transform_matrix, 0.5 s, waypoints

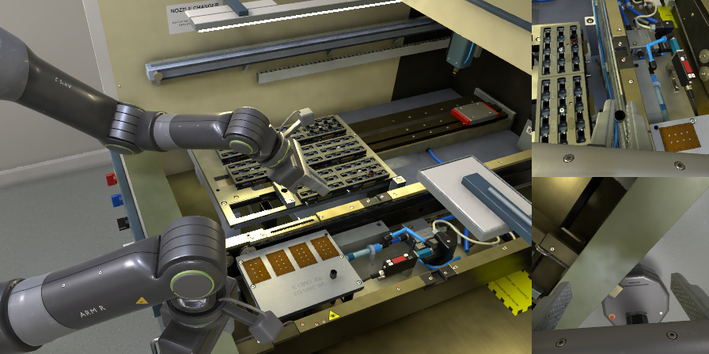R 596 65 1035, 0 0 -100, 0 -100 0, 110. L 622 501 997, 60 37 -71, 52 -86 0, 12. Camera 780 -203 1618, -28 71 -64, 93 38 1
right matrix: 1.000 -0.001 -0.002 0.596 -0.001 -1.000 -0.001 0.065 -0.002 0.001 -1.000 1.035; gripper: 0.110
left matrix: 0.608 0.517 0.602 0.622 0.364 -0.856 0.367 0.501 0.705 -0.003 -0.709 0.997; gripper: 0.012

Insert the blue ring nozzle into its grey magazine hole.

right matrix: 1.000 -0.001 -0.001 0.596 -0.001 -1.000 -0.001 0.065 -0.001 0.001 -1.000 1.034
left matrix: 0.611 0.502 0.612 0.583 0.354 -0.865 0.355 0.536 0.708 0.000 -0.706 0.973; gripper: 0.000
